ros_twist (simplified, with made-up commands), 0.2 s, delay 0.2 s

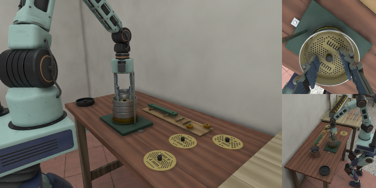R 404 124 130, 0 0 -100, 76 -65 0, 45. Base. Camera -24 -561 373, 59 76 -27, 79 -62 -2

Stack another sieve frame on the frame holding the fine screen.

twist: {linear: {x: -0.002, y: 0.001, z: 0.202}, angular: {x: 0.00, y: 0.00, z: 0.00}}
gripper: {position: 0.045}
cmd_vel: {linear: {x: 0.000, y: 0.000}, angular: {z: 0.00}}
